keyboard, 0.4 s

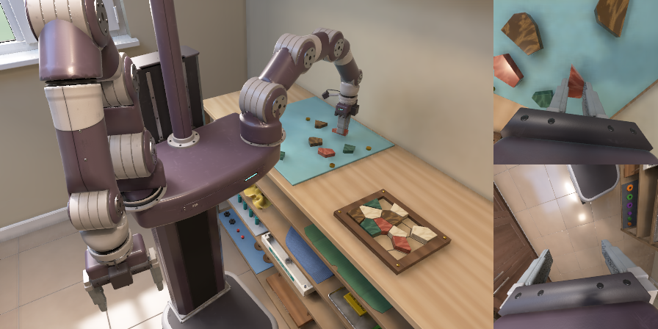R -234 577 368, 0 100 0, 92 0 39, 94. L 376 730 1194, 0 100 0, 63 0 78, 29. Base. Camera 1645, -1 60 80, 100 2 0

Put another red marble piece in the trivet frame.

L> d13 r20 s64 q21 x6
